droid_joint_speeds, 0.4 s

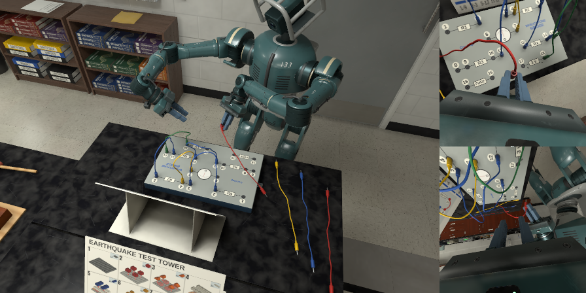R joints 89 46 -83 72 -43 96 92, 481 -189 1077, -36 67 -65, -88 -48 -1, 26. L joints 98 3 -98 119 -116 87 -74, 354 -75 988, 49 -12 -86, -22 -98 1, 12. Torso joints 406. Base. Camera 1158 445 1883, -57 -38 -73, -58 82 2

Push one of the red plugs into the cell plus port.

[0.00, 0.00, 0.00, 0.00, 0.00, 0.00, 0.00, 0.77, -0.28, -0.40, -0.53, -0.44, -0.84, -0.21, 0.26, 1.00, 0.000, 0.000, 0.000, 0.000]
